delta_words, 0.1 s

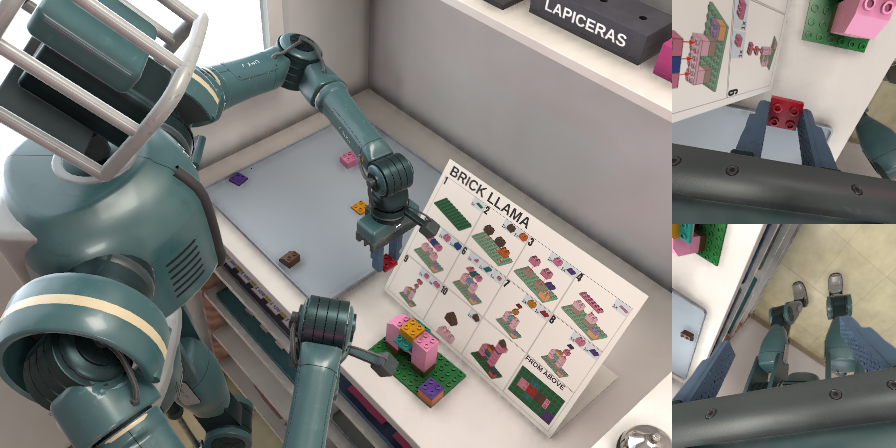R -29 905 586, -6 96 26, -8 26 -96, 110. L 85 994 896, 0 100 0, -77 1 -64, 30. Base. Camera 1120, -1 71 71, 100 1 0

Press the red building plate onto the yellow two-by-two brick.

R right 0 tipaway 0 L right 16 up 8 near 53 ccw 1 close 30 B500500500
